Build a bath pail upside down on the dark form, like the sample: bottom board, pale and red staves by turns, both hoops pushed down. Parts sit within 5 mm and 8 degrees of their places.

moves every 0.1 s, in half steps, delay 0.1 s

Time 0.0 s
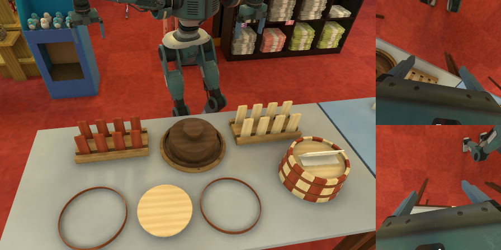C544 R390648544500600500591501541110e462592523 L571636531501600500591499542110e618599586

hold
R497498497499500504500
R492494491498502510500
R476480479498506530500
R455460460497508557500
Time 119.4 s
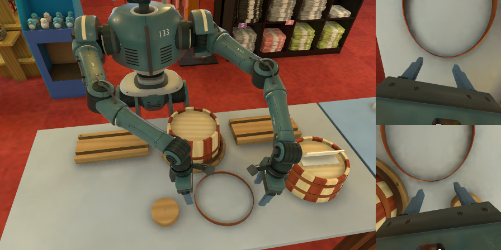C544 R503700373517599500497500400074e433631416 L561701371483599500504501600074e566629443

R511534503 L493532501
R508526500499500499500 L494526500
R507516499 L494516500501500501500
R507506499 L492506500
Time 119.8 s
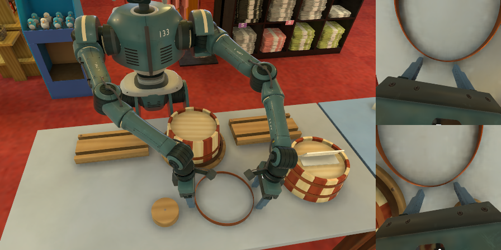C544 R505705373518598499497500400074e437635418 L560707371483599500504500600074e565632442

R514502500500500500496 L487502501500500500496
R520500500 L482500501
R523500500 L476500501
R524500502 L470500498
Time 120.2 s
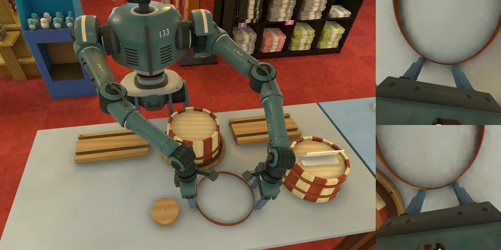C544 R506706373516599500498500400071e442635421 L559707371485599500502500600071e566631443

R525500503 L467500498
R525500503
hold
hold
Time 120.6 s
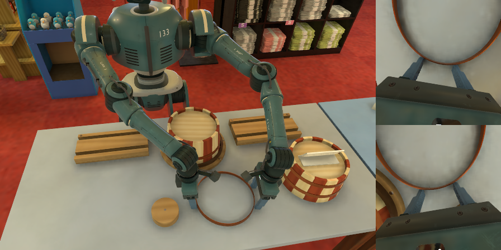C544 R506706373514599500498500400071e444636422 L559707371486599500502500600071e565631442

R525492503 L466492500
R525480503 L466480500
R527448504 L469450500
R527416504 L467422501
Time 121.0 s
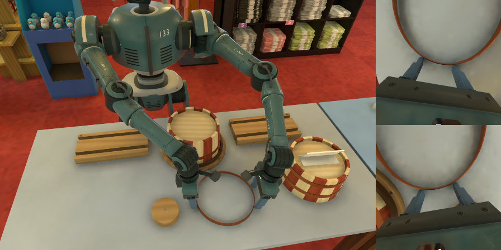C544 R506705372514599500498500400071e444635422 L559705371487599500502501600071e566630443

R525394506 L467398501
R523384509 L466388505
R517386523 L459390521501504510500e522442523
R507400541499500490500 L452404542501502510500e534444537
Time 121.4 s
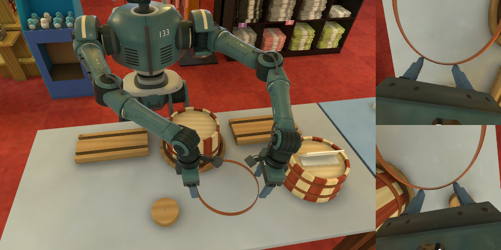C544 R506682373513599499498500400071e435620416 L559683371487599499501501600071e572617447

R495428566500496489500 L440432573503500509500
R484456589502494490500 L431462596503498509500
R478478600502494490500 L428484607501498510500
R475490603502494490500 L427492611501496510500
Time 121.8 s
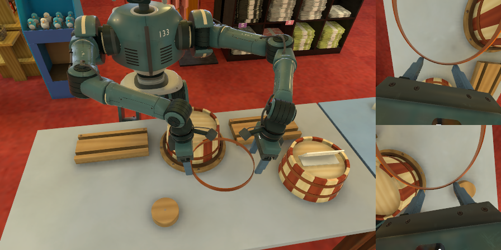C544 R499670387513599500502499400071e417611412 L552671388487599499497500600071e583611461

R475494603502492490500e436480495 L427496611500496508500
R475494603502492490500e446478500 L428496613500496508500
R474494604502492490500 L430496614501494510500
R475494603503492492500 L430498611501494510500
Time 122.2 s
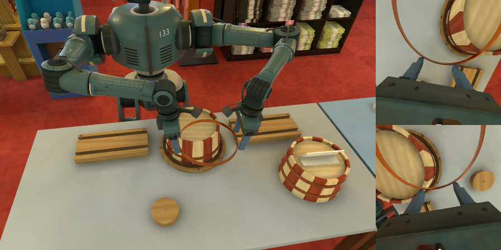C544 R488670408514599500508499400071e404606412 L542671412487599498492501600071e591611476

R478496592503492492500 L435498600501496510500
R485496579502494490500 L444498583500496508500e514500543
R497494554502496490500 L457498556
R508494531 L467498529
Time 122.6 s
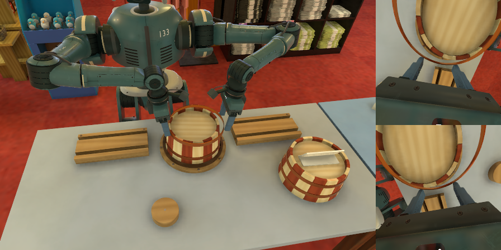C544 R480670426514599501512499401071e399604412 L533671432487599498487501599071e594612485

L476500510
R520496506502498490500 L480500503498500510500
hold
L480498500
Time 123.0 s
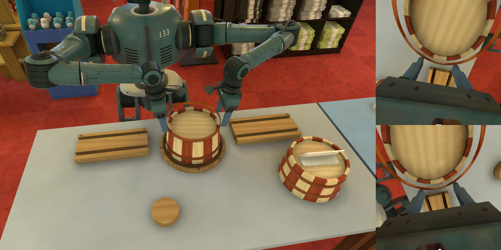C544 R479670428513599501513500401071e398604412 L532671434487599498487500599071e594612486

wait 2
R520494506 L482498501
R521496507499500490500
R521498507 L484498501497502508500
R523506506 L484508501
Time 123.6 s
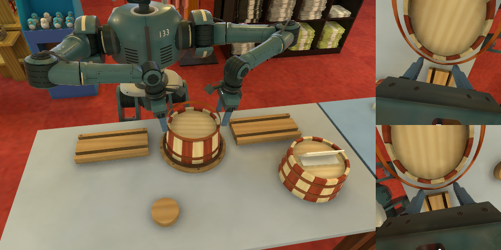C544 R479670428513599501513499401071e398604412 L532671434487599498487500599071e594613486

R521520504 L483522500
R518532504 L482536498
R518538504 L480542500
R518534504 L480536500
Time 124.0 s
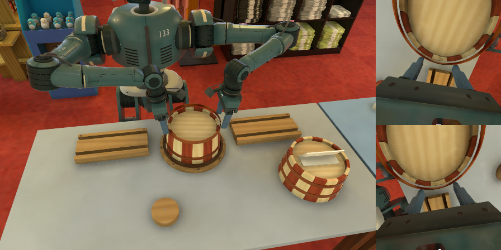C544 R480676428514599501513499401071e400608412 L533677434486599498487501599071e594615486

R520526503 L482526498
R521516504 L482520498
R520510506 L482514498
R518506504 L480510500
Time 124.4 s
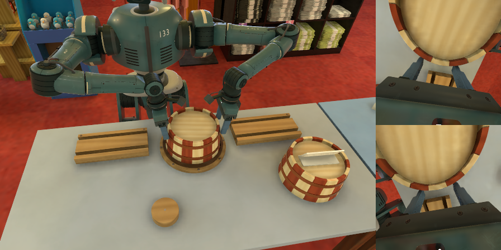C544 R480682428514599501513499401071e400610411 L533683434486599498487501599071e594616486

R518502504 L480506500499500507500
R518500504
hold
hold
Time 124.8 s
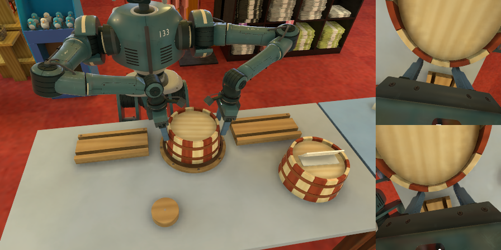C544 R480683428514599500513499401071e400611411 L533683434487599497487501599071e594616486

R514498503 L486500500
R508496503 L493498501
R496496501 L503498503
R484494501 L516496504
R476488498 L524490504
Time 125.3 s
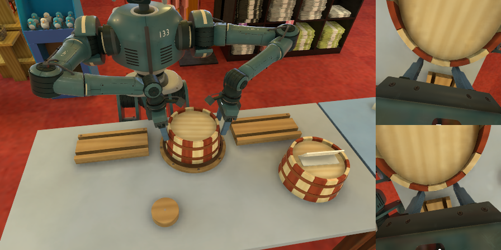C544 R479682428517599501513499401070e397611411 L533683435484599497487501599070e595617489

R472478497500500500540 L528478503499500501540
R458458494500500500500e450470512 L542454506
R442438492 L558432508
R434426492 L565422509
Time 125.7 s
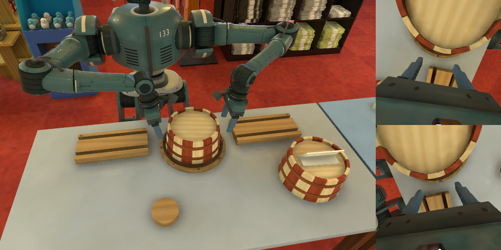C544 R471675427518598501513498401088e386606414 L542676436483599496487502599084e596617498

R434430492 L564424508
R452450494 L545446506
R475472497 L527470504
R490488498 L513488502
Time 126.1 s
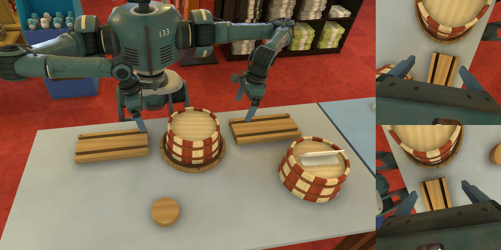C544 R459662426518598501513498401110e374601420 L553662437483599496487502599110e596618505

hold
hold
hold
hold
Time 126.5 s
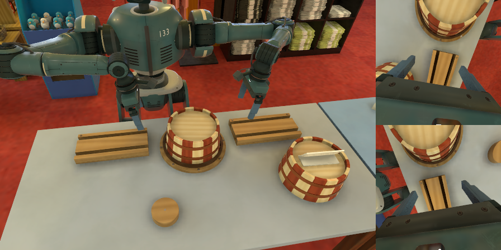C544 R458661426517598501513499401110e374601420 L554661437483599496487501599110e596618505

hold
hold
hold
hold
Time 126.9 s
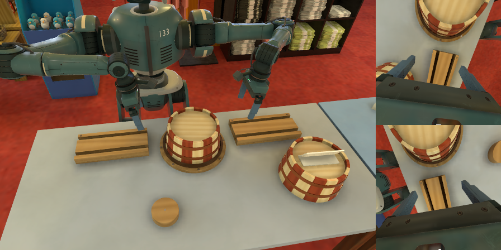C544 R459661426517598501513499401110e374601420 L554661437484599496487501599110e596618505

hold
hold
hold
hold
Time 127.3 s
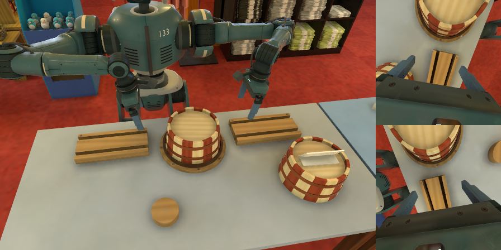C544 R459661426517598501513499401110e374601420 L554661437484599496487501599110e596618505

done
